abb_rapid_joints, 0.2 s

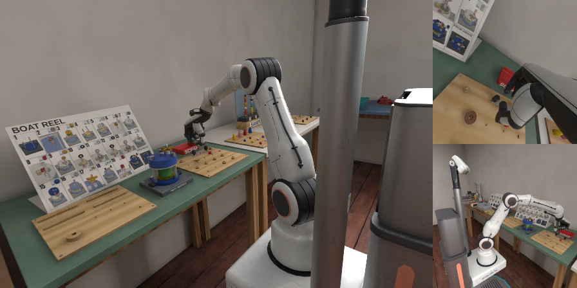R joints 26 24 84 10 43 -45, 728 -242 56, 3 -1 -100, 100 -8 3, 13, tips 24 40 154, 25 88 157, 9 62 105, -14 57 94, -30 55 84. Torso joints 365. Base. Camera -160 533 426, 66 -69 -30, -74 -67 -8
MoveAbsJ [25.5,23.9,84.1,10.1,43.1,-45.0], vmax, fine, tool0;
g_MoveTo 13.4;
Set_thumb [24.3,40.0,154.5];
Set_index [25.0,87.7,156.8];
Set_middle [9.2,61.9,104.9];
Set_ring [-14.1,57.2,93.6];
Set_little [-30.0,55.3,84.1];
Set_torso [364.7];
Set_base [0.0,0.0,0.0];

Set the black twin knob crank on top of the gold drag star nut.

MoveAbsJ [27.5,27.4,82.5,15.7,41.9,-52.4], vmax, fine, tool0;
g_MoveTo 9.2;
Set_thumb [24.2,44.5,154.5];
Set_index [25.0,87.3,156.7];
Set_middle [9.2,61.9,105.0];
Set_ring [-14.2,57.4,93.5];
Set_little [-30.3,56.0,83.4];
Set_base [-0.1,-0.1,0.0];
